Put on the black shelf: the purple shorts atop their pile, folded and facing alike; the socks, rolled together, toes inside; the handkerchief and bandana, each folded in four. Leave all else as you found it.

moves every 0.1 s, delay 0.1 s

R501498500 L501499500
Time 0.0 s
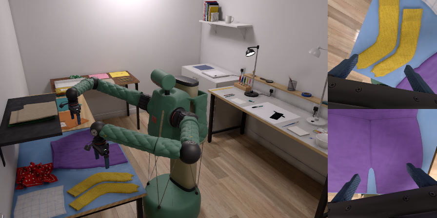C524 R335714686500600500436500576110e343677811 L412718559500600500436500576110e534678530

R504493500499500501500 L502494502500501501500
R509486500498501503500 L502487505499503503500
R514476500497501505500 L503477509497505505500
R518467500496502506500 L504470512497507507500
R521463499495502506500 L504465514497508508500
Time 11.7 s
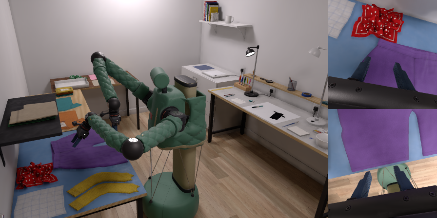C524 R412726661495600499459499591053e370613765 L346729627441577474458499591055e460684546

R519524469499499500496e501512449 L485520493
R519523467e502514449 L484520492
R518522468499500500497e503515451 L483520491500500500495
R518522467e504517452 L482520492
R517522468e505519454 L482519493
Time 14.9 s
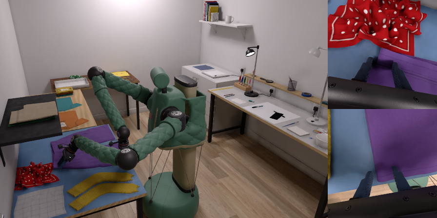C524 R429763630495600498458500591046e377629712 L322763613441576473458499591046e452702550

R500499501 L500500501
R500500501
R501501501 L499500500
R501501501
R500501501
hold
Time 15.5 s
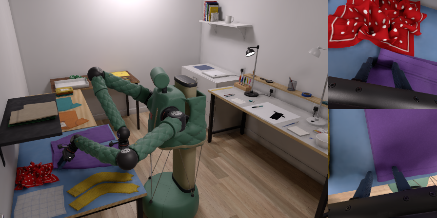C524 R429764630495600498458500591046e377629712 L322763613441576474458499591046e451702550

R500500501
R500501501
hold
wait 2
R501500501500500500484 L500500501500500500484
hold
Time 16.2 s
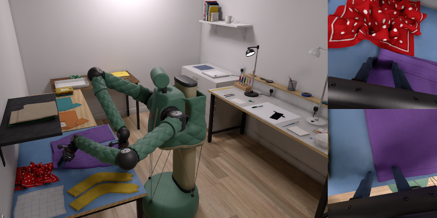C524 R429765630495600498458500591046e377630712 L322763613441576474458499591046e451702550

hold
hold
R500500501499500500490 L500501500499499499490
R500500501499500500490 L500501500499499499490
R500501501500500500494 L501500500499500500495
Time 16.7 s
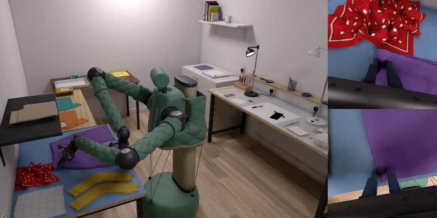C524 R429765630495600498458500591021e377630712 L322763613441576474458499591020e451702550

L500501500500500500500
R501500501 L500501500500500500495
hold
R501501501 L501501500500500499497
hold
